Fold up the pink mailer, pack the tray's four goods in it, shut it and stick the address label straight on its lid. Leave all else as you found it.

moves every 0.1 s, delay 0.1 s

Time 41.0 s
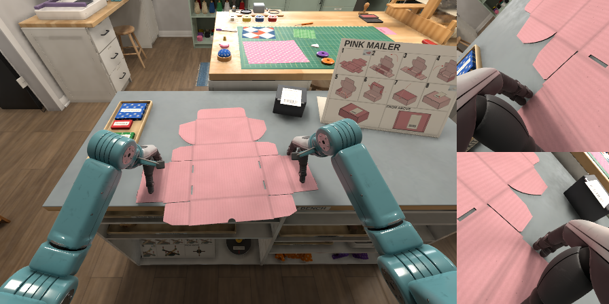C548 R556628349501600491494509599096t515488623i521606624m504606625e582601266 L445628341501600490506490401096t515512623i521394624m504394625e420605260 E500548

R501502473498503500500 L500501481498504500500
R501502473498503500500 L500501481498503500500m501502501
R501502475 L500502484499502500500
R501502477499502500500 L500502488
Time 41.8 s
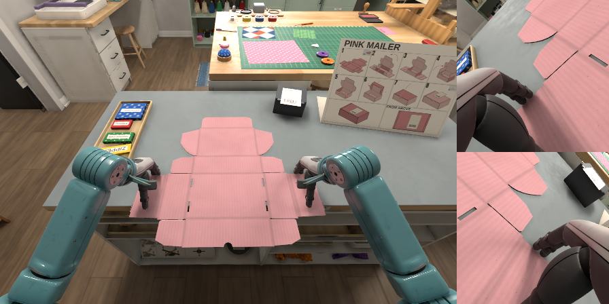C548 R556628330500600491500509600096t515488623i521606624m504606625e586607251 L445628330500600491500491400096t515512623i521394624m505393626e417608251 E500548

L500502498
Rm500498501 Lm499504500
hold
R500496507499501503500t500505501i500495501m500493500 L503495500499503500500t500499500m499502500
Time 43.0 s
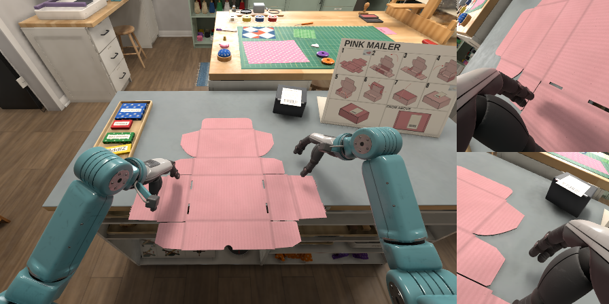C548 R557621350460592498506504600077t515501625i521592626m504594625e584604260 L459622324496600496463495407096t515509624i521398625m504397625e415607252 E500548

R504502526503504519500t500499500i500501500m500499500 L522501488502518500500
R504504527504504518500t500506500i500497500m500498500 L522501488503519500500
R503507528504504518500t500493499i500506499m500503500 L523500487503519500500
R503509529504504518500t500495499 L522500487503518500500
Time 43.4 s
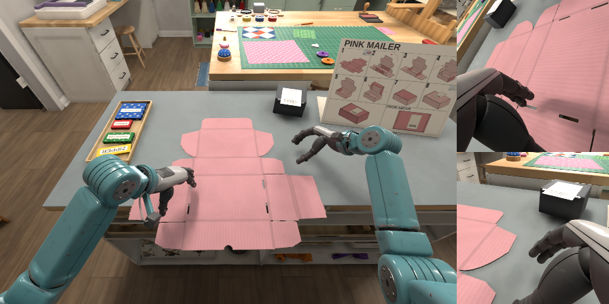C548 R558621362437577505510502599071t515505626i521590626m504592625e581603265 L469623319495600502439498421096t515509624i521398625m504397625e414607251 E500548

R503510530504505518500 L522500488503518501500
R503512530503504518500 L523501487502518501500
R503512530503504518500 L523501487502518500500
R502510523502504514500 L522501487502518500500
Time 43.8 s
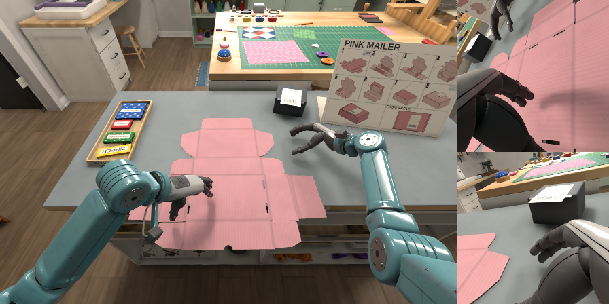C548 R559625375418556512515500599080t515500625i521594625m504594625e578597274 L479623313495600507420500440096t515509624i521398625m504397625e415606253 E500548

L522500488503518500500
L522500488503518500500
R500501500500500500500 L522500487502518500500
R500501500 L522501487502518500500
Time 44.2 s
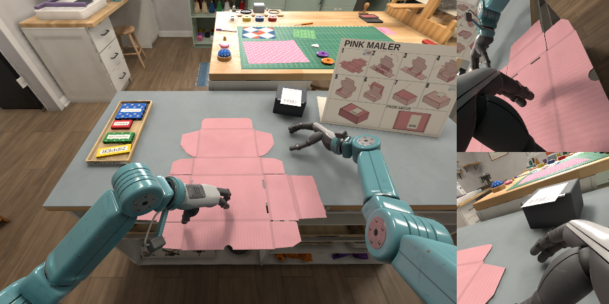C548 R559626379414549516518500598080t515500625i521594625m504594625e577592280 L488623308497599513407502464096t515509624i521398625m504397625e416606255 E500548

R500500500 L523502487503518500500
L520507489503516500500
L514516492501511500500
L508520496500506500500
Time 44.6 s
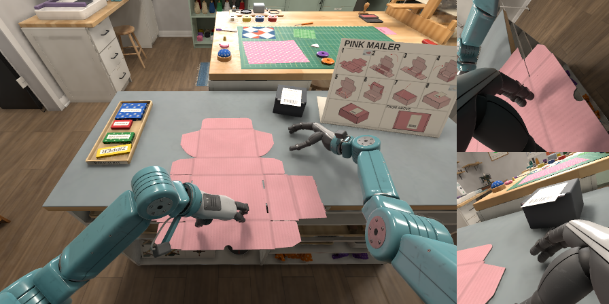C548 R559626379414548515518500598080t515500625i521594625m504594625e577592280 L497625303500599517401502488096t515509624i521398625m504397625e419606258 E500548

L503516498500503500500
L500511499
L499510500t500499500
R493500500501500501500 L500509500
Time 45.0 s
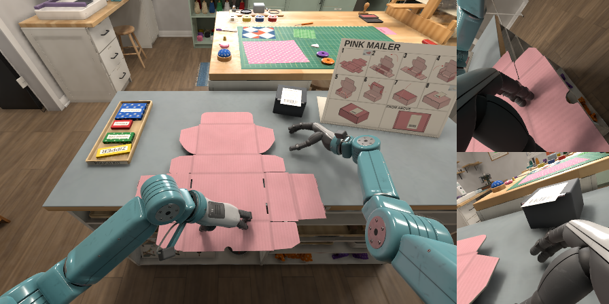C548 R559627379414548515518500598080t515500625i521594625m504594625e577592280 L498631302501599517400502492096t515509624i521398625m504397625e419606257 E500548

R481501500501500504500 L500505500m501501500
R471501500501500506500
R468502500501500507500
R468502499501500507500
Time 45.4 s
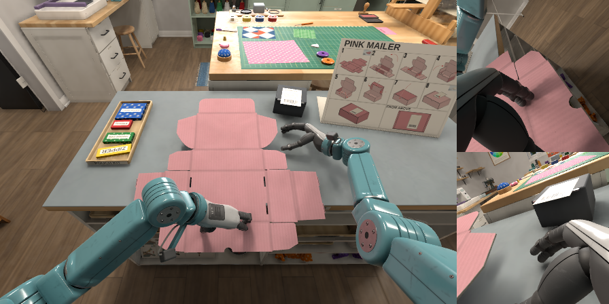C548 R550626379411543516518500598080t515500625i521594625m504594625e573593280 L498633302501599517400502492096t515508624i521398625m504397625e418607256 E500548

R469501500501500507500
R469501500501500507500
R468502500501500507500
R475501500501500506500 L500496501501500501500
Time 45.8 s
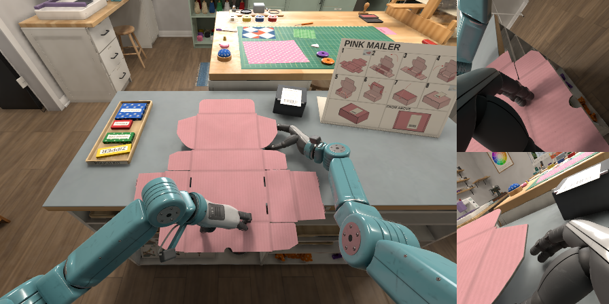C548 R536627379407533517518500598080t515500625i521594625m504594625e566595279 L498633302501599517400502492096t515508624i521398625m504397625e418607256 E500548

R488500500 L501486503503500501500m501502501
L505483508507499500500m500502501
L509488514512499501500m499500500
L512494518516500501500
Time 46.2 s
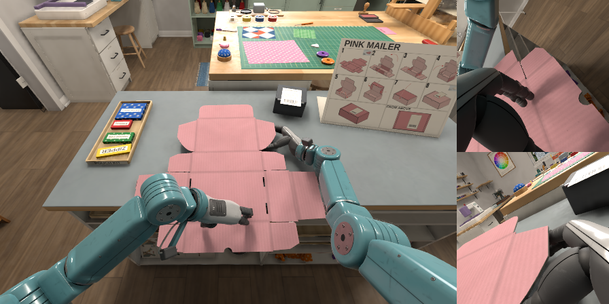C548 R531627379406529517518500598080t515500625i521594625m504594625e563595279 L500628305500597524400502491095t515508624i521398625m505399626e419606257 E500548

L512496520518500501500
L512497520518499501500
Rt500500499 L512498520518499501500
L512498520518500501500
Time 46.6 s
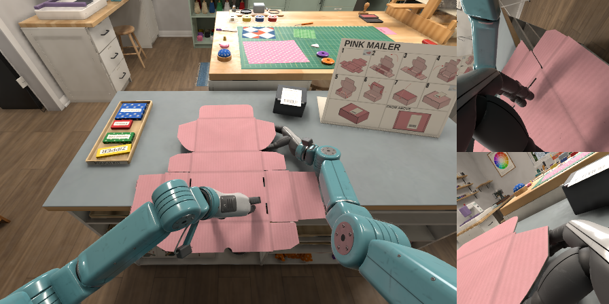C548 R531627379406529517518500598080t515499625i521594625m504594625e563595279 L505626314498588548400503491095t515508624i521398625m504398625e423607258 E500548

L512498520518500501500
Rt501499500 L512498519518499501500
L512498519518499500500e511505493
L511501519517500500500e511505492
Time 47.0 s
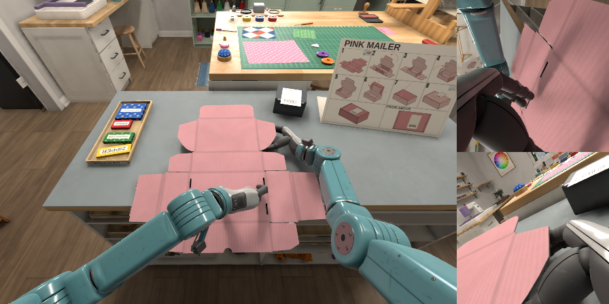C548 R531627379406529517518500598080t515499624i521594625m504594625e563595279 L510624324496572569401504491095t515508624i521398625m504398625e427608258 E500548

L509505517515500501500e510504493
L506509511511500501500
L503513504
L501515501
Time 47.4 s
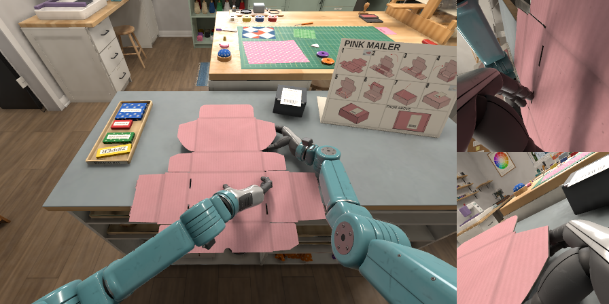C548 R531627379406529517518500598081t515499624i521594625m504594625e563595279 L513626330496558582400505492095t515508624i521398625m504398625e431610255 E500548

L500516500
Rt501500501 L499514500
Lt504499501i503499500
Rt503501501 Lt506499501
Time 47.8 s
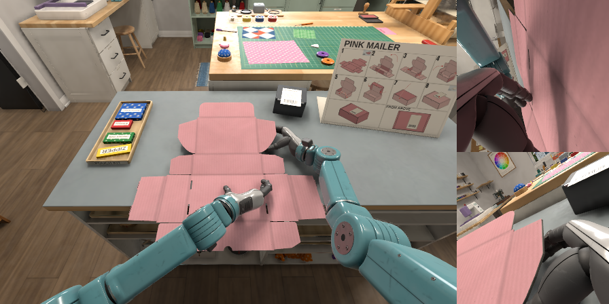C548 R531627379406529517518500598081t513498624i521594625m504594625e563595280 L514630330497557582401506492096t510509623i518399625m504398625e431611253 E500548

Lt507499501i504498500
Rt504502500 Lt508499501
R499493498499498499500t505502500 Lt509499501i505498500
R498482493499495499500 Lt510499501
R497475488499493499500t506501500 Li506498500
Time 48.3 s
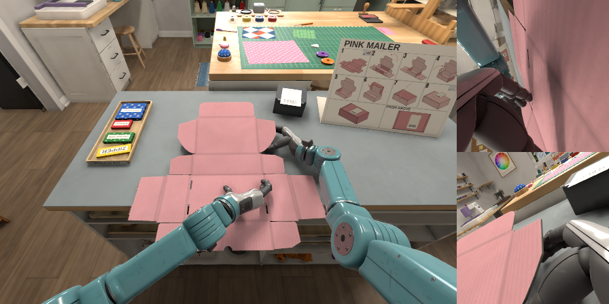C548 R531626379406529516517499599080t513500624i521594625m504594625e563596279 L514630331496556582401506492095t511509624i518399625m504398625e431611253 E500548

R495473484499493498500t506500500e507510488 L499508500t511499501
R493476481499493498500t506499500e514510486 Li506498499
R492479478499492498500t506498500e519510485 Lt511499500i506498499
R493483475499493499500t505497500e522510483 Li506497499
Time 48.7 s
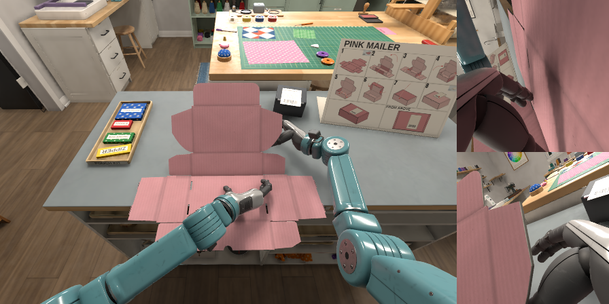C548 R529615372405532507507499600078t515502624i521594625m504594625e566600274 L514630331496556583400506492096t513509624i520399626m504398625e431611253 E500548

R494487472499496499500e524511478 L498508499t507498501i504497499
R494491470500498498500t503497500e522511474 Lt503493502i501501500m500502500
R494495469500499497500t502497500 Lt502493502
R495500469500500496500t501497500 Lt503495502i501501500m500501500
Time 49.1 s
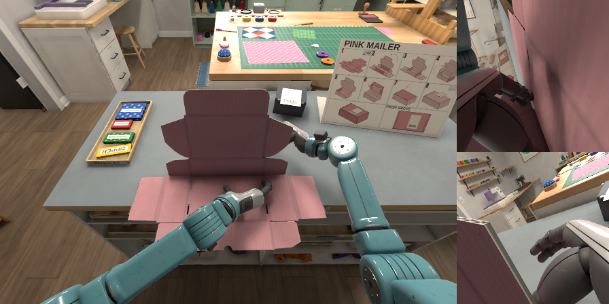C548 R527610360406535500500500600079t518501625i521594625m504594625e575604265 L514630331496556583401506492096t512510624i520400626m504398625e431611253 E500548

R496505469500500494500t501497500 Lt504497501i502499500
R498511471500500493500t500497499 Lm500499500
R499517474500500493500t499496499 Lt504498501
R500516481500500495500t498496499 Li503499500
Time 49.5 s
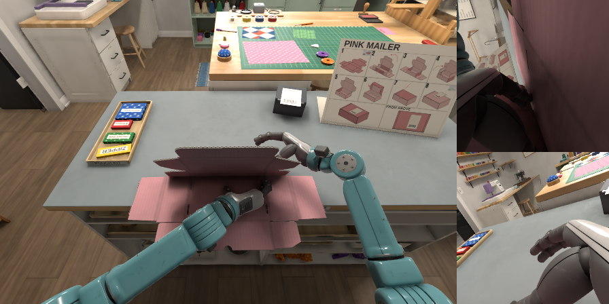C548 R525611347409542500500500600079t519500625i521594625m504594625e579609253 L514630331497557582401506492094t511508624i518399626m504399625e431611253 E500548

R500509491t496497499 Lt505499501
hold
Rt495497499
R501496509500500502500t494497500
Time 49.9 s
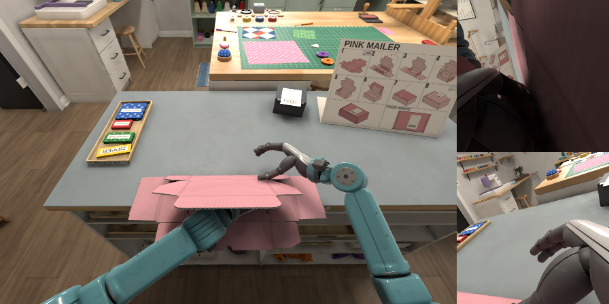C548 R525615342411546500500500600081t519499624i521594625m504594625e580610248 L514630331497557582401506492094t510508624i518399625m504399625e431611253 E500548

R502488523500500506500t494498500 Lt505498501i503500500
R507489534500500508500t495499500
R513500538500500507500t497500500
R520511535500500505500t498500500 Lt505499501
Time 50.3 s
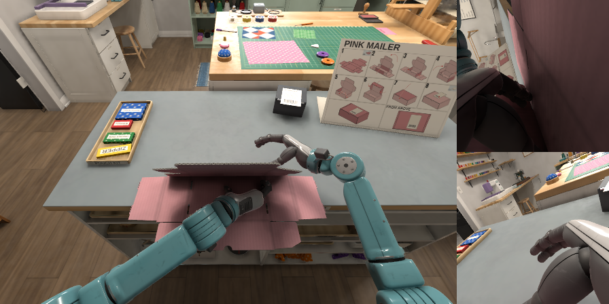C548 R526612350408540500500500600082t514497624i521594625m504594625e578608255 L514630331497557582401506492095t510508624i518398625m504399625e431611253 E500548

R525519530t499501500
R527523527t500501500
R526525528500501499500t501501500
R519520522500500498500t502501500 L498499500
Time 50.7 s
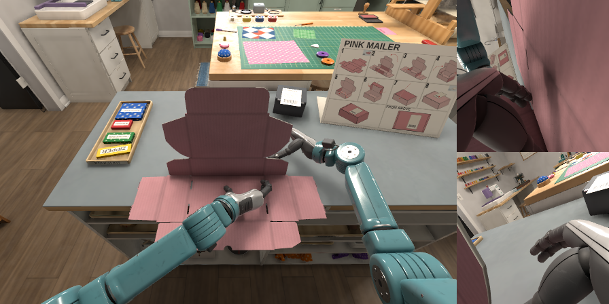C548 R536618363406535499499500600081t512498624i521594625m504594625e578602268 L514630331497557582401506492095t510508624i518398625m504399625e431611253 E500548

R509511511 L498487498499499501500t505500500
Rt502500500 L487481496
L467486495t501501500i500499500m500499500
L455498495
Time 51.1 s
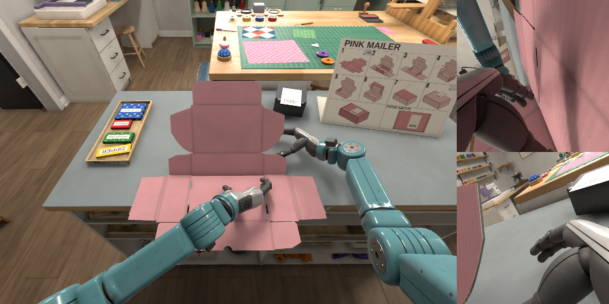C548 R541624369407537499499500600080t514499624i521594625m504594625e578596275 L512626329496557582401505491094t515508624i521398625m504399625e429610253 E500548

L457506496
R501500494 L470511497i500501500
R502500483500501499500 L486516498
R503501475 L497514500
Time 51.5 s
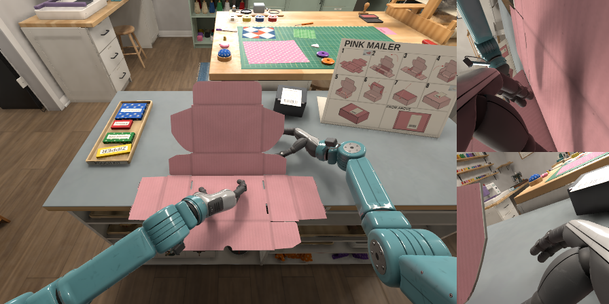C548 R541624368407537499499500600080t515499624i521594625m504594625e578597274 L495627328496557582401505491095t515508624i521398625m504398625e413607249 E500548

R502500472 L500508500
R500500479 Li501499500
R499501490 Lt504500500i502499500
Li503499500
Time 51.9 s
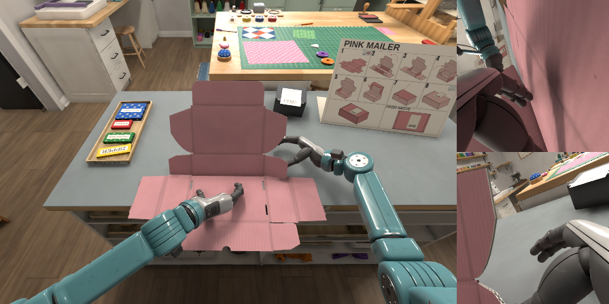C548 R541624358408538501500500600079t515500624i521594625m504594625e581604262 L494630328496557582401506491096t512509624i519398625m504398625e413607248 E500548

R500500500 Lt505500500
Lt506500501
R499500491500500501500t500505500i500494500m500494500 Lt507499501i504499500
R496501473500502503500t500510500i500488500m500489500
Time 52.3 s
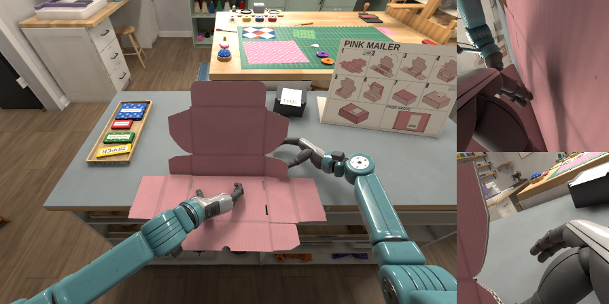C548 R541624357407538500500500600079t515500625i521594625m504594625e581604262 L494630328496557582401506491096t512509624i519398625m504398625e413607248 E500548

R490501465499503504500t500511500i500487500m500488500 Lt508499501i504499500
R483500471t500510500i500488500m500488500
R476500482t501509500i500488500m500488500 Li504499500
R473501491t501509500i500488500m500488500 Lt508500500
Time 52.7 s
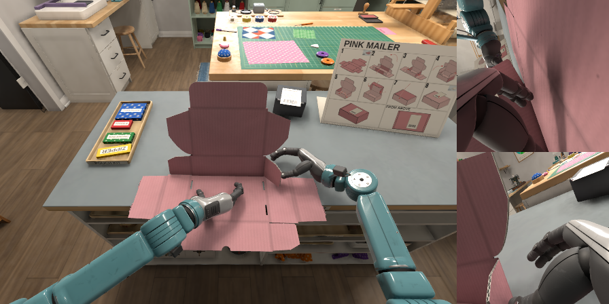C548 R537623346406534503503500600051t515515624i521580625m504581625e580610248 L494630328496556582401506491096t513509624i521398625m504398625e413607248 E500548

R476501496t500509500i500490500m500489500 L500505500
R484501498t500502500i500495500m500495500 Lt508500500
R492501498t500503500i500501500m500497500 Lt509499501
R496501497i500498499
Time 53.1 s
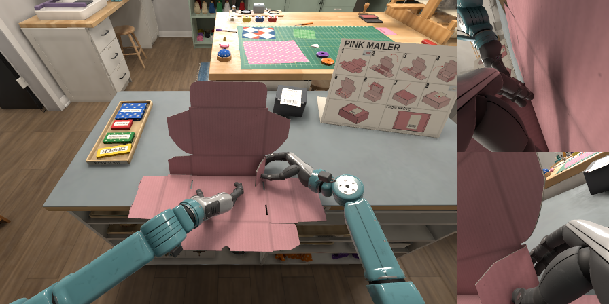C548 R528624343406534503503500600029t515524624i521569626m504568625e577611246 L494629328496556582401505491096t514509624i521398625m504398625e413607248 E500548

R497500497t501506499i500494499m500498499
R497500497t501504499
R496500498t501505499i500492499m500497499 Lt509499500
R494500499t501506499i500492499
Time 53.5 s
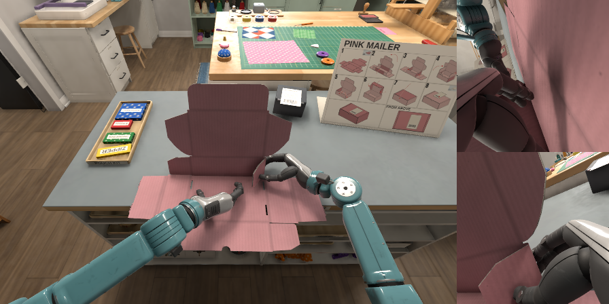C548 R527624342406534503503500600025t515527624i521568625m504566625e576612244 L494629328496556583401505491096t514509624i521398625m504398625e413607248 E500548

R493500500t501507498m500497499e503499500
R493500501t502507498i500493498m500496499e506498501
R494500501m500497500e505499502
R494500502t501501500i500496499m500499500 Lt509498500
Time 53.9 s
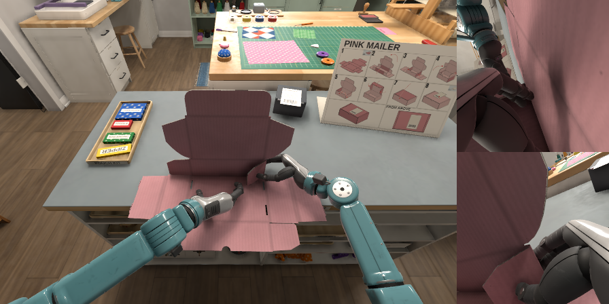C548 R525624341406534503503500600017t515532623i521564625m504563624e577611244 L494629328496556583401505491096t515509624i522398625m504398625e413607248 E500548

R494500502t500498501i500499500
R495500502t500496502m500500501 Lt509497500
R497500501i500500501 Lt510495501i502499500
R498500501
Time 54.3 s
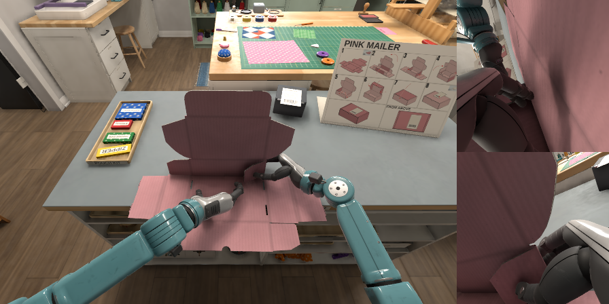C548 R523624342406534502503500600016t515531623i521563624m504562624e577611245 L494629328496556583401505491096t515509623i522397625m504398625e413607248 E500548

hold
R499501501t500499500i500499500 Lt510496501
hold
hold
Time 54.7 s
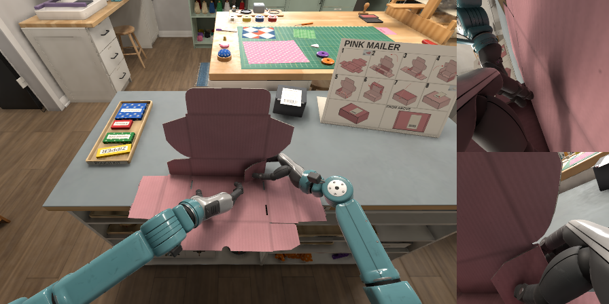C548 R522624342406534502503500600019t515529624i521564626m504562625e577611246 L494629328495556583401505491096t515509623i522397625m504398625e413607248 E500548

Li501500500
R501500500i500499500 Lt510498500i501499499m500498500
R507500498i500499500 Li501498499
R514501496i500501500m500501500
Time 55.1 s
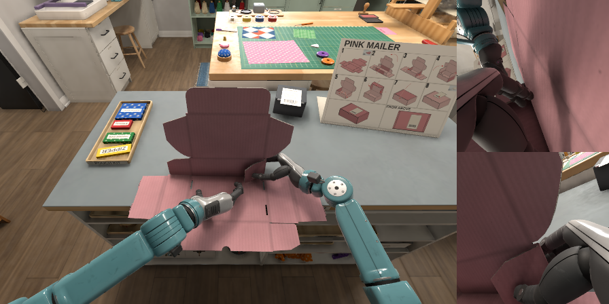C548 R522624342406534502503500600020t515528624i521564626m504562625e577611246 L494629328495556583400505491096t515509623i521398625m504398625e413607248 E500548

R520501497t500499500m500501500 Lt512498500i502497499
R524500500t500498500i500501500m500502500
R528500502t500497500i500501499m500502499 Li502496498
R532500504500500498500t500494500i500506499m500507499
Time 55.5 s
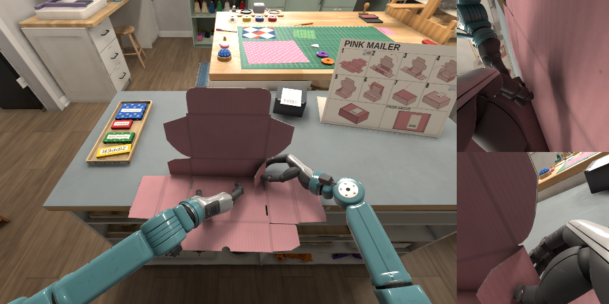C548 R530624341406534502503500600024t515527624i521567626m504565626e581611244 L494629328495556583400504491096t515509623i521398625m504396625e413607248 E500548

R536499505500500493500t500489500i500511499m500512500 Lt511498501i501496498
R537498501500500490500t500488500i500513500m500514500 L501503500498500499500t511497501
R526499479500500498500 L502493501497501499500
R514501456500500509500i500504500 L503484501495502499500t510497500i501495498
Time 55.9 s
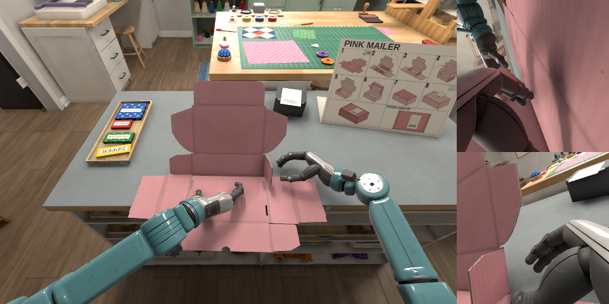C548 R545623342409542502503500600045t514517624i521577625m504576625e589607245 L494629328495557582400504492096t515509623i521398625m504396625e413607248 E500548

R508501445500500514500t501498500 L504484500490503499500t506498500i500496499
R507500444501500515500 L505491500484503499500t494503500i499498499
R506501444501500515500 L506496502481502500500t492504500i499499500
R507501444500500515500 L507498502481502500500t492503500
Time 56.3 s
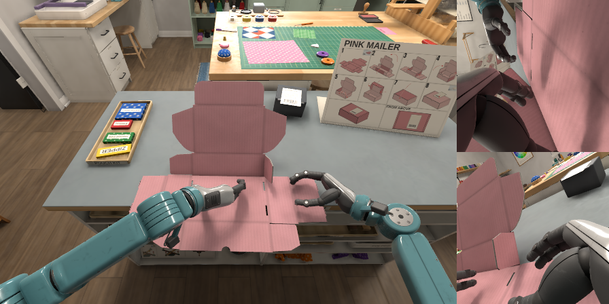C548 R549623321404527503503500600054t515513624i521581625m504581625e590609224 L496624328499568573400504495096t524507624i522395625m504396625e411603257 E500548

R507501444500499515500 L507498501482502500500
R507501445500499515500 L506498501482502500500
R506502446500499515500 L506498501481502500500t499500500
R505507449501499514500 L506499501481502500500
